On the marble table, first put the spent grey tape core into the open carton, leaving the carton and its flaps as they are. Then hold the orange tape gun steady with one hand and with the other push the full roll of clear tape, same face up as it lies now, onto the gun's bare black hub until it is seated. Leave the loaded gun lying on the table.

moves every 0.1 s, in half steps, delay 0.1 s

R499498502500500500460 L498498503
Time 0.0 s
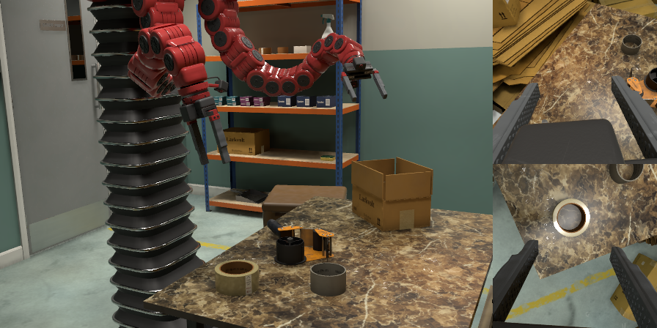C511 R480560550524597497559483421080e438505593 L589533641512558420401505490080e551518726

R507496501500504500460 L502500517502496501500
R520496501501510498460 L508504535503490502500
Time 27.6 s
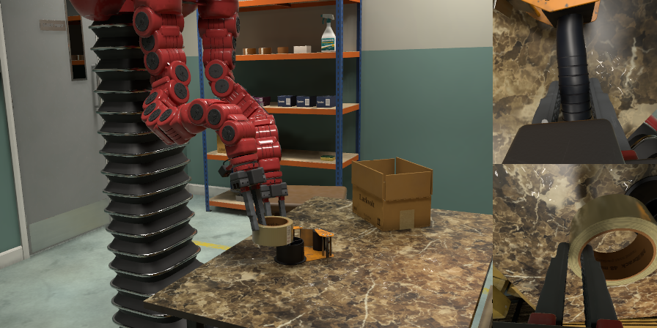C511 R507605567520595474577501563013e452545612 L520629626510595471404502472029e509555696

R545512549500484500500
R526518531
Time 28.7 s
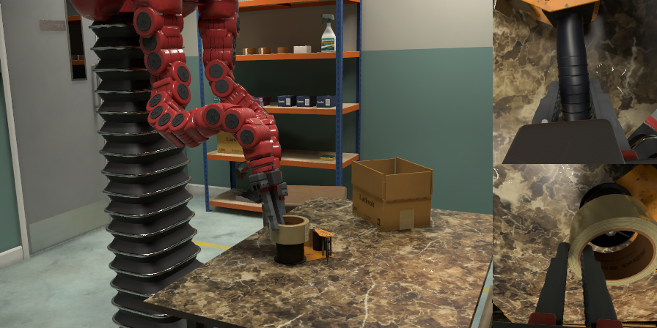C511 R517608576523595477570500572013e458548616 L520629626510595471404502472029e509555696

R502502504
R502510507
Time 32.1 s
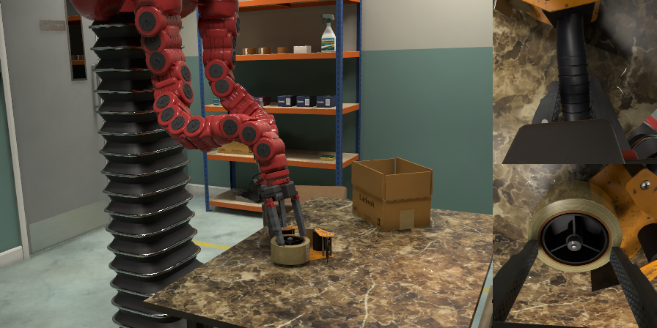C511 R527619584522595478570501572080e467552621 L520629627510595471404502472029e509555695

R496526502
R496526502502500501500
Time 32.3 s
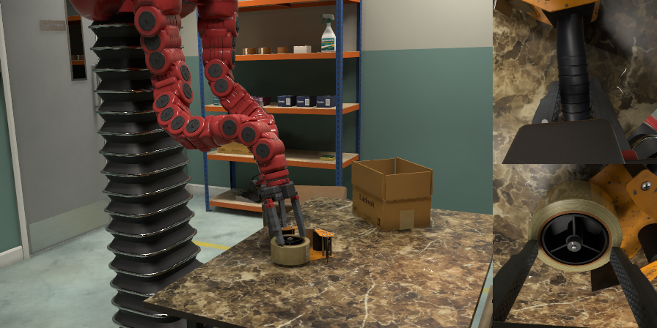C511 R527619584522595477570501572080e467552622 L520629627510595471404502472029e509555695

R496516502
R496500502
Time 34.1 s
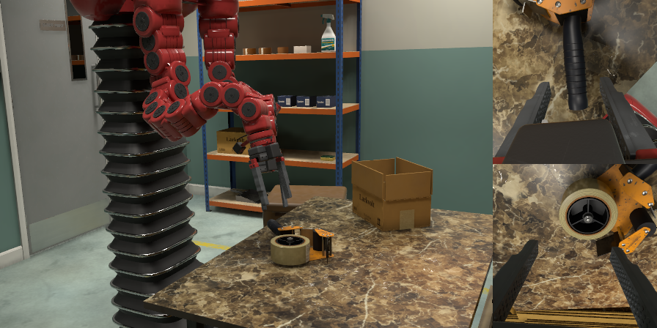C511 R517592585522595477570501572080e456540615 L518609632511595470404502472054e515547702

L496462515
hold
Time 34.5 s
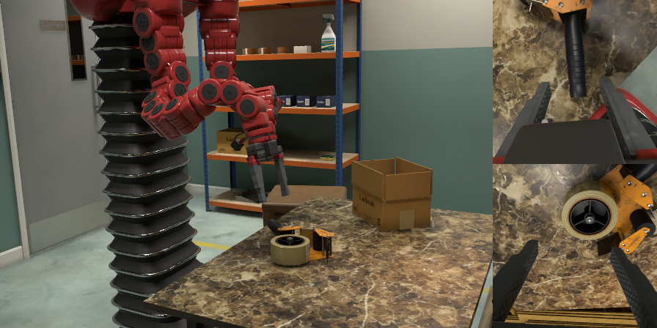C511 R516591585522595478570501572080e455538613 L517603635510595471404502472054e518543703

L497498500
hold
hold
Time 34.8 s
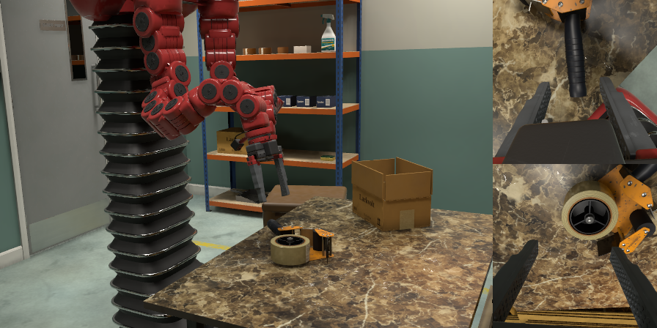C511 R516591585522595478570501572080e455538613 L517603635510595471404502472054e518543703

hold
hold
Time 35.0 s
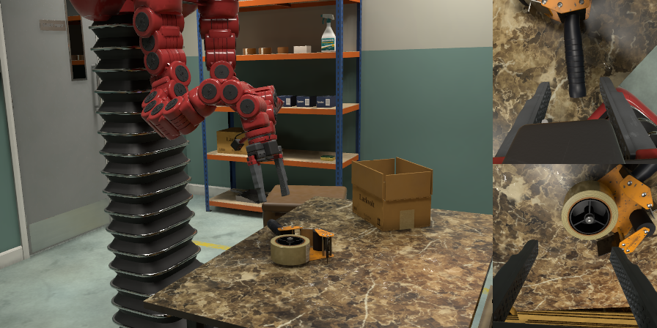C511 R516591585522595478570501572080e455538613 L517603634510595471404502472054e517543703

hold
hold
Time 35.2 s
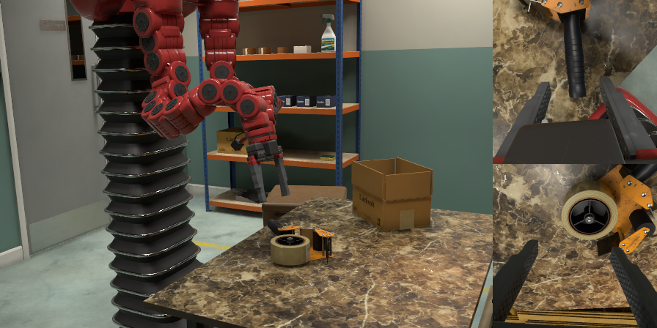C511 R516591585522595478570501572080e455538613 L517603634510595471404502472054e517543703

hold
hold
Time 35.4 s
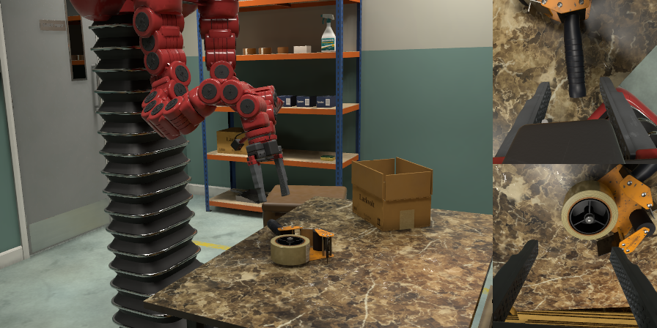C511 R516591585522595478570501572080e455538613 L517603634510595471404502472054e517543703

hold
hold
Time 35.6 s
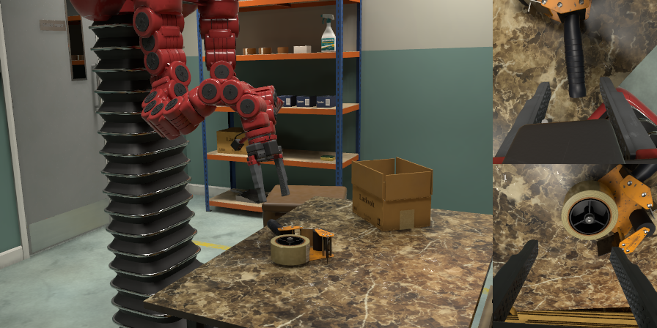C511 R516591585522595478570501572080e455538613 L517603634510595471404502472054e517543703

done
